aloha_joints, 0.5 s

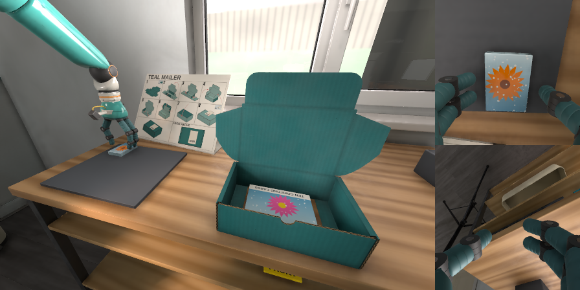R joints 67 65 -53 125 71 -91 -19, 425 -207 932, 23 -1 -97, 1 100 -1, 35, tips 0 -27 145, 12 25 146, -12 25 147. L joints 77 97 -119 66 133 -52 -95, 306 700 824, -1 -1 -100, -49 87 0, 71, tips 0 45 145, 12 -43 147, -12 -43 147. Torso joints 476. Base. Head 46 24. Camera 173 66 1062, 64 65 -41, 72 -70 0
[1.348, 1.695, -2.074, 1.147, 2.317, -0.900, -1.660, 0.56, 0.000, 0.045, 0.145, 0.012, -0.043, 0.147, -0.012, -0.043, 0.147, 1.170, 1.142, -0.924, 2.175, 1.245, -1.594, -0.329, 0.28, 0.000, -0.027, 0.145, 0.012, 0.025, 0.146, -0.012, 0.025, 0.147, 0.476, 0.000, 0.000, 0.000, 0.798, 0.427]

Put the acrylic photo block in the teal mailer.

[1.277, 1.646, -2.060, 1.107, 2.370, -0.859, -1.692, 0.57, 0.000, 0.045, 0.146, 0.012, -0.044, 0.147, -0.012, -0.044, 0.147, 1.172, 1.140, -0.925, 2.174, 1.244, -1.596, -0.328, 0.28, 0.000, -0.027, 0.146, 0.012, 0.026, 0.147, -0.012, 0.026, 0.147, 0.476, 0.000, 0.000, 0.000, 0.798, 0.427]
